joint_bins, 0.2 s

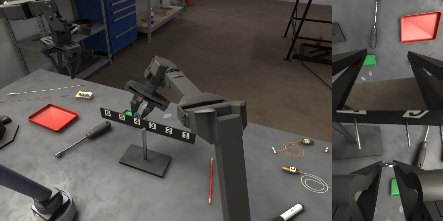R joints 48 32 65 25 85 37, 334 -41 131, -32 26 -91, -10 95 31, 17. L joints 48 -2 87 2 95 43, 288 207 252, -3 -2 -100, 9 100 -2, 66. Camera -114 -396 602, 69 38 -61, 50 -87 3

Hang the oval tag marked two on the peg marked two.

116 110 157 125 125 115 51 128 128 128 128 128 128 255
